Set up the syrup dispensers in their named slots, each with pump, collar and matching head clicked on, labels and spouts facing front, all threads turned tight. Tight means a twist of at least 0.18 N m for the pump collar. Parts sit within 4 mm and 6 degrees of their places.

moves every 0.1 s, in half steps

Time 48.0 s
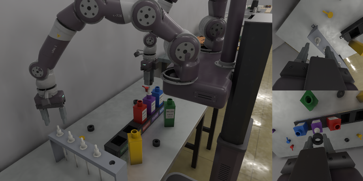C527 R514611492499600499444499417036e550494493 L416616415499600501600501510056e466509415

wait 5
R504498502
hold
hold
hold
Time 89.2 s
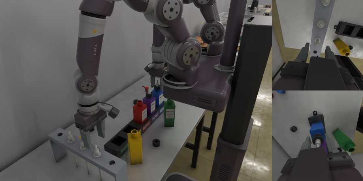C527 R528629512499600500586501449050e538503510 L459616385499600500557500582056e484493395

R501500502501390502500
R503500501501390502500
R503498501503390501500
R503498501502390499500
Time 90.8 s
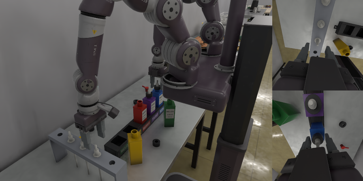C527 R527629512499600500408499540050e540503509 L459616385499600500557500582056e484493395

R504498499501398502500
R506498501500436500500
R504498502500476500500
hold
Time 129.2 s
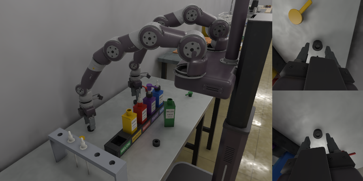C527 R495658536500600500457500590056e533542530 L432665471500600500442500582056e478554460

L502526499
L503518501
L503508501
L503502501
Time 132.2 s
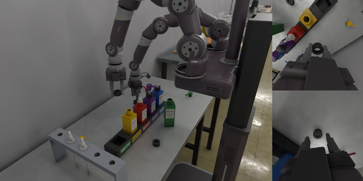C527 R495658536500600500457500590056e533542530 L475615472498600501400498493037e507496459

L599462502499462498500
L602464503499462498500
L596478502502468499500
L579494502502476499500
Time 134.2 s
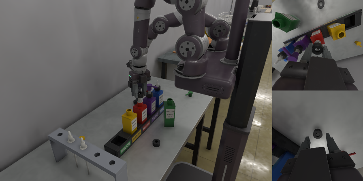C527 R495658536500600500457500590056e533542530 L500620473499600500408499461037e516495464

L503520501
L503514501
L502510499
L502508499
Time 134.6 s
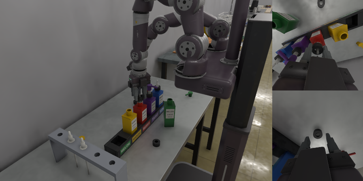C527 R496658536500600500457500590056e533542530 L500624473499600500408499461037e514498465

L502508499
L503510501
L503510501
L503506501
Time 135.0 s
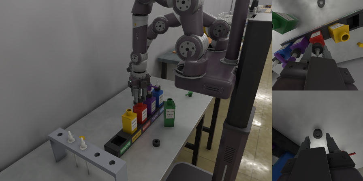C527 R495658536500600500457500590056e533542530 L500627473499600500408499461037e512500466

L503502501
hold
L502500499
hold
hold
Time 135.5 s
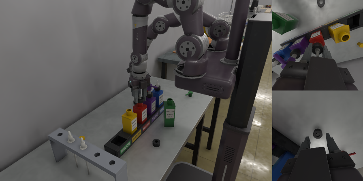C527 R496658536500600500457500590056e533542530 L500627473499600500408499461037e512501466

L503508501
L503514501
L503516501
L503518498499508498500
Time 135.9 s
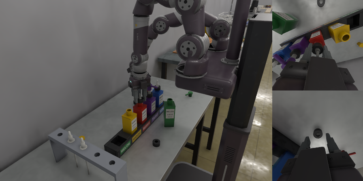C527 R496658536500600500457500590056e533543530 L500628473498600501408498461037e513501466

L502518499499544498500
L504518499501584497500
L504516499501606497500
L503508501499610498500
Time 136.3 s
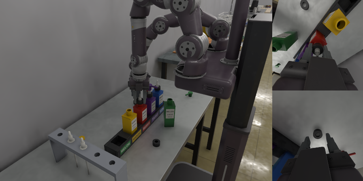C527 R495658536500600500457500590056e533543530 L500630473499600500402499521037e510503468

L502502499500610500500e500506500
L502502499501608502500
L502504499500610500500
L502504499500610500500
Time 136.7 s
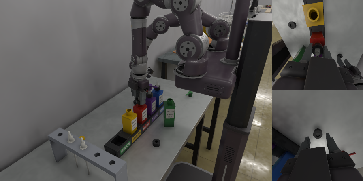C527 R496658536500600500457500590056e533542530 L500630473499600500447499585037e510503468

L503504501500608500500
L503504501500608500500
L502504499500610500500
L502504499499610498500
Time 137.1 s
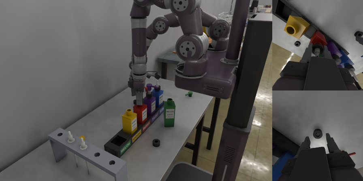C527 R496658536500600500457500590056e533543530 L500630473499600501523500597037e510503467

L502504499499610498500
L502504499500610500500
L502504499500610500500
L502504499498610501500
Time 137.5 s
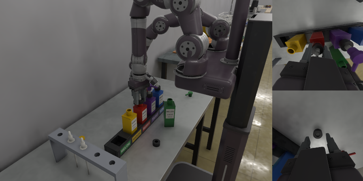C527 R496658536500600500457500590056e533543530 L500630473499600501586500552037e510503467

L502504499497610499500
L502504499497610499500
L502506499498608501500
L502506499498608501500
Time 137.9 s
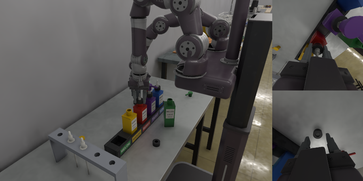C527 R496658536500600500457500590056e533543530 L501630473499600501597501475037e510503468

L502506499498610501500
L500506500498612501500
L499506498498610501500
L499506498498610501500
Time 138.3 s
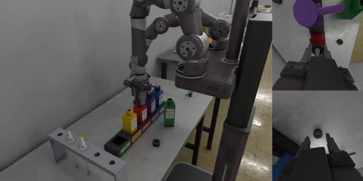C527 R496658536500600500457500590056e533543530 L501630473500600501549501413037e509503468

L500506500497608502500
L499506498498602504500
L499506498499566503500
hold
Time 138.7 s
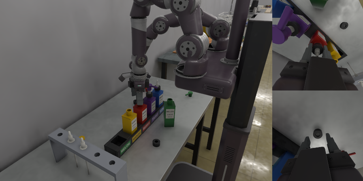C527 R496658536500600500457500590056e533543530 L501630473499600501494501400037e510503467

L500506500498504501500
hold
hold
L499506498499500503513
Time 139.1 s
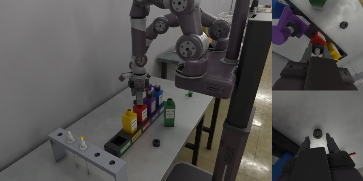C527 R496658536500600500457500590056e533543530 L501630473500600500493500400037e509503468

hold
L498504501
hold
L503498501500492500500
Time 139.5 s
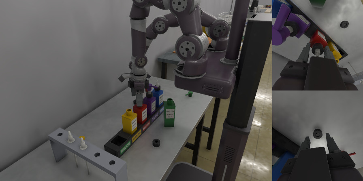C527 R495658536500600500457500590056e533542530 L500631473499600500493500400050e509503468

L502498499500454500500
L502498499500414500500
L502498499501392502500
L503498501503390501500
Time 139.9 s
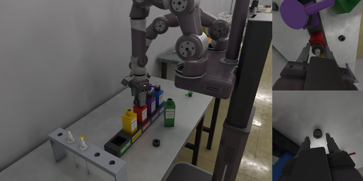C527 R495658536500600500457500590056e533542530 L500631473499600500544500410050e509503468

L503498501503390501500
L503498501500390500500
L502498499500390500500
L502498499500390500500
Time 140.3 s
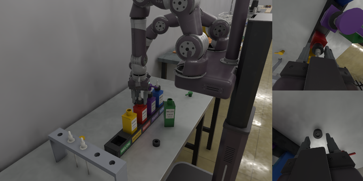C527 R495658536500600500457500590056e533542530 L500630473499600500598501481050e509503468

L503498501500390500500
L504498499500390500500
L504498499503390501500
L503498498503388501500
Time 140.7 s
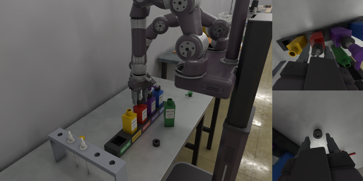C527 R495658536500600500457500590056e533542530 L500630473499600500587501550050e510503468

L502498499500390500500
L503498501500390500500
L503500501500390500500
L503498501501390502500
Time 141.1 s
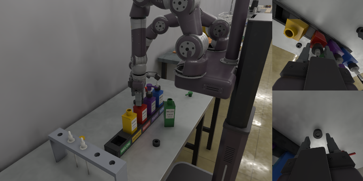C527 R495658536500600500457500590056e533542530 L500630473499600500512500599050e510503468

L504498499501390502500
L504498499503390501500
L503498498502390499500
L502498499500390500500
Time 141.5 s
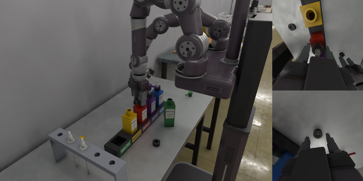C527 R496658536500600500457500590056e533542530 L500630473499600500436499577050e510503467

L503498501500390500500
L506498501501398502500
L503498501501436502500
L502500499500476500500
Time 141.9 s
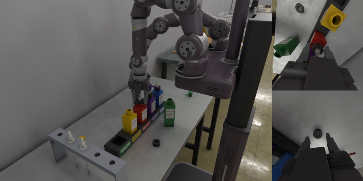C527 R496658536500600500457500590056e533542530 L500630473499600501404499528050e511503467

hold
L503498501500502500460
L503498501500502500460
L503498501500500500460
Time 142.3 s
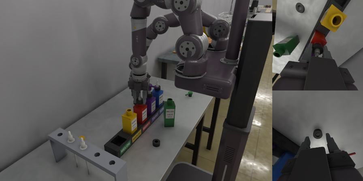C527 R495658536500600500457500590056e533542530 L500630473499600501404499528037e511503467

L503498501500500500490
L503498501498508501490
L503498501498546501490
L502498499498586501500
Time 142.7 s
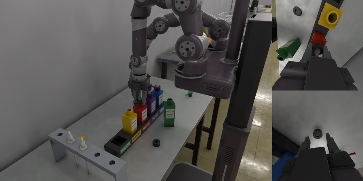C527 R495658536500600500457500590056e533542530 L500630473499600500412499548037e511503467

L502498499500608500500
L503500501500610500500
L503500501500610500500
L503498501500612500500
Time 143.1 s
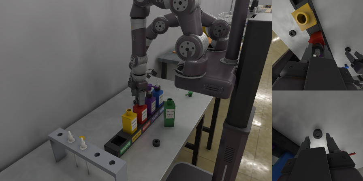C527 R495658536500600500457500590056e533542530 L500630473499600501475499597037e510503467

L503500501500612500500
L503500501498610501500
L503498501498610501500
L502500499500610500500
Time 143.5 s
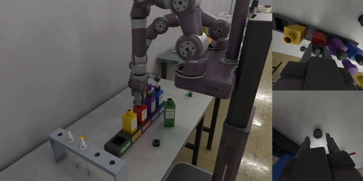C527 R496658536500600500457500590056e533542530 L500630473499600500554500584037e510503468

L500500500500610500500
L501500502498610501500
L501498502498610501500
L501498502498612501500
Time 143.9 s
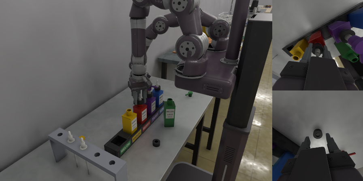C527 R495658536500600500457500590056e533542530 L500630473500600500598500518037e509503468

L500498500498610501500
L502498499501610502500
L502498499501610502500
L501498502498610501500
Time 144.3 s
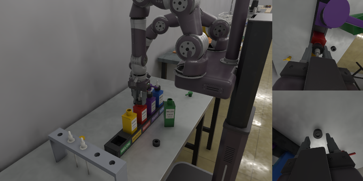C527 R496658536500600500457500590056e533542530 L500630473500600501581501441037e509503468

L501498502498610501500
L501498502499612503500
L500498500501610502500
L500498500501602502500
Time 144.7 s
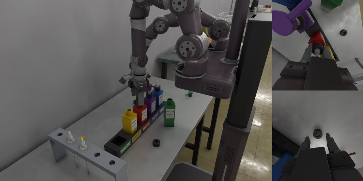C527 R496658536500600500457500590056e533542530 L501630473500600500512500401037e509503468

L501498502501564502500
L501498502499524503500
hold
hold
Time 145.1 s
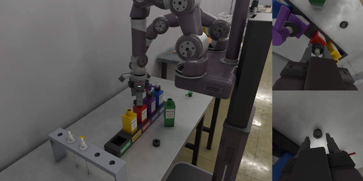C527 R496658536500600500457500590056e533542530 L501630473499600500493500400037e510503468

L501498502500500500513
hold
hold
hold
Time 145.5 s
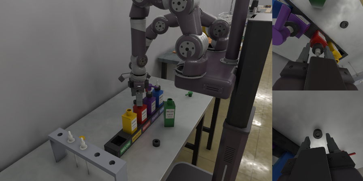C527 R495658536500600500457500590056e533542530 L500630473499600500493500400050e509503468

L502498499501492502500
L502498499501454502500
L502498499500412500500
L503498501500392500500
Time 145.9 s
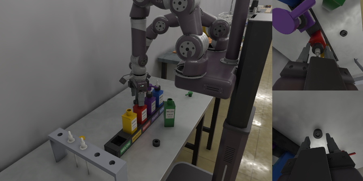C527 R496658536500600500457500590056e533542530 L500630473499600500525501403050e509503468

L503500501502388499500
L503500501503388501500
L503498498501390502500
L503498498500390500500
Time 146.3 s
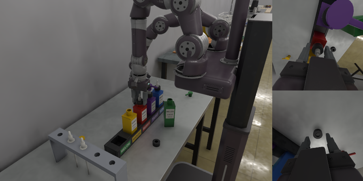C527 R496658536500600500457500590056e533542530 L500630473499600501592502462050e510503467

L503498501500390500500
L503500501500390500500
L503500501502390499500
L502498499503390501500
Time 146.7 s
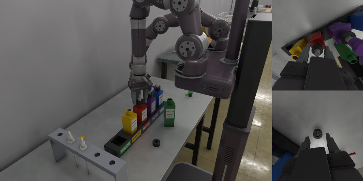C527 R495658536500600500457500590056e533542530 L500630473499600501591501541050e509503468

L503498498500390500500
L504498499500390500500
L503500501500390500500
L503500501501390502500
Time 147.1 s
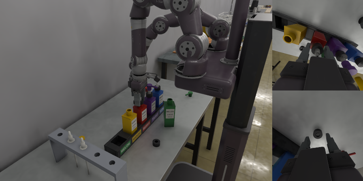C527 R496658536500600500457500590056e533542530 L500630473499600500532500595050e510503468

L503498501501388502500
L504498499503390501500
L503498498502390499500
L502498499500390500500
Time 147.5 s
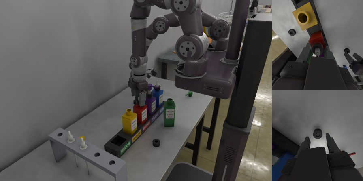C527 R496658536500600500457500590056e533542530 L500630473499600500452499588050e510503467

L503500501500398500500
L504500499500436500500
L504498499500476500500
hold
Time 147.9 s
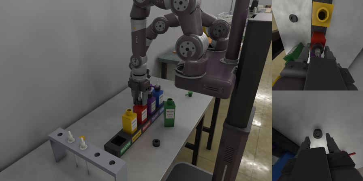C527 R496658536500600500457500590056e533542530 L500630473499600500422499562050e510503467

L503498501499502503460
L503498501498502501460
L503498501500500500460
L502498499500500500490
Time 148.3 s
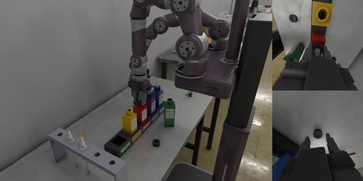C527 R495658536500600500457500590056e533542530 L500630473499600501422499563036e510503467

L502498499500508500490
L503498501498546501490
L503498501498588501500
L502498499500608500500
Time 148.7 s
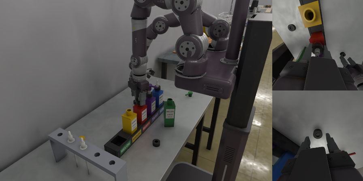C527 R496658536500600500457500590056e533542530 L500630473499600500455499589036e511504467

L500498500500612500500
L500500500498612501500
L501498502498612501500
L501498502500612500500
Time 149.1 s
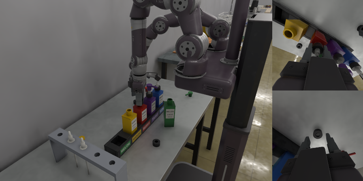C527 R496658536500600500457500590056e533542530 L500630473499600500536500593036e510503468

L500498500500612500500
L500500500500610500500
L501498502499610503500
L501498502499610503500
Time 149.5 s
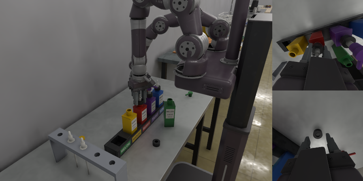C527 R495658536500600500457500590056e533542530 L500631473499600500593501537036e509504468

L501498502500612500500
L501498502500612500500
L501498502500612500500
L501498502500610500500
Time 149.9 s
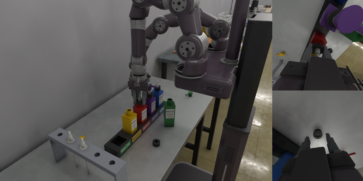C527 R495658536500600500457500590056e533542530 L500631473500600500594500467036e509504468

L503498501501610502500
L503498501501612502500
L503498501498612501500
L501498502498610501500
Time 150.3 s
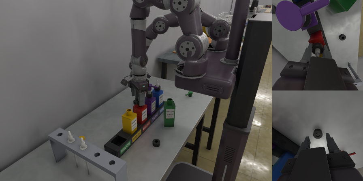C527 R496658536500600500457500590056e533542530 L500631473499600500530500405036e509504468

L501498502500604500500
L501498502500570500500
L503498501501534502500
L503498501501512502500
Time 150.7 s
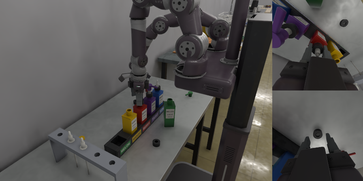C527 R495658536500600500457500590056e533542530 L500631473499600500486500401036e509504468

hold
hold
L500498500500500500513
hold
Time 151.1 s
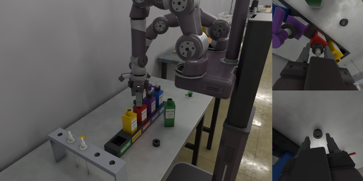C527 R495658536500600500457500590056e533542530 L500631473499600500485500401049e509504468

hold
L503498501501498502500
L503498501501492502500
L503498501500454500500
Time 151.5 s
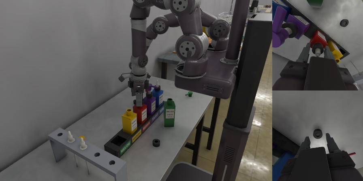C527 R496658536500600500457500590056e533542530 L500631473499600500491500400049e510504468

L503498501502414499500
L503500501502392499500
L502500499501390502500
L503498498500388500500
